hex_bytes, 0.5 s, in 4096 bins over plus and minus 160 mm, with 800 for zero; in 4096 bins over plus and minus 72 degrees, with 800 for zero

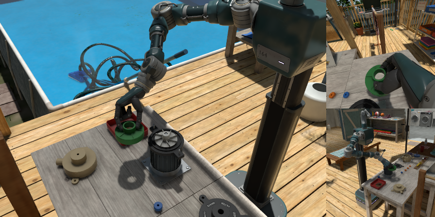R -116 656 737, 10 73 -67, -99 0 -15, 23, tips 15 21 124, 15 72 125, 6 44 64, -10 41 57, -22 41 52. Base. Camera 856, 0 62 79, 100 0 0

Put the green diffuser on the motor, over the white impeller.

9542E57CE8D77FC715EC180080080080080080080080D7F880180C7F37FA8107F0800800800
